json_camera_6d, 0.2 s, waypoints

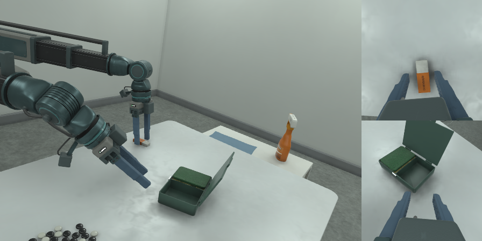R -86 127 633, 60 67 45, 24 38 -89, 40. L -136 64 976, -2 96 30, -49 25 -83, 46. Camera 449, 15 -92 -36
{"right": {"position": [-0.086, 0.127, 0.633], "rotation": [0.765, -0.641, -0.067, 0.243, 0.383, -0.891], "gripper": 0.040}, "left": {"position": [-0.136, 0.064, 0.976], "rotation": [0.869, 0.166, -0.467, -0.495, 0.245, -0.834], "gripper": 0.046}}

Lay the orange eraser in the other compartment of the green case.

{"right": {"position": [-0.086, 0.128, 0.634], "rotation": [0.765, -0.641, -0.067, 0.243, 0.383, -0.891], "gripper": 0.040}, "left": {"position": [-0.136, 0.065, 0.977], "rotation": [0.869, 0.166, -0.467, -0.495, 0.245, -0.834], "gripper": 0.046}}
